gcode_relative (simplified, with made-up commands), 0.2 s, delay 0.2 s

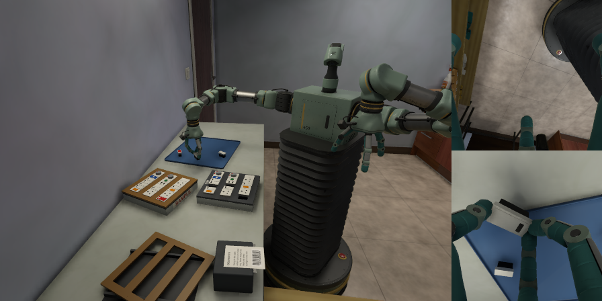R 465 -465 95, 0 1 -100, -25 -97 -1, 28, tips 0 -49 148, 6 6 144, -6 7 145. L 356 278 295, 0 0 -100, 0 -100 0, 142, tips 0 82 147, 71 -41 147, -71 -41 147. Base. Camera 1161 496 658, -62 -65 -43, -72 70 -1

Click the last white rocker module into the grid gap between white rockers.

T1 G91 G1 X20.0 Y40.8 Z-0.5 A0.2 B0.0 C7.8 S13.2
